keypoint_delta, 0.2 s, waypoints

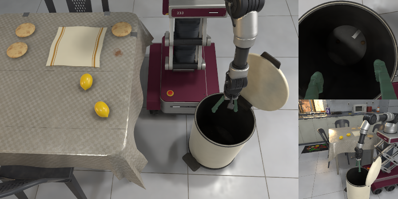R 326 1175 614, 1 100 -1, -100 1 0, 96. Camera 1745, -5 86 50, 100 6 0

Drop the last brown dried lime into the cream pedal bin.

R494451495500500502500499502
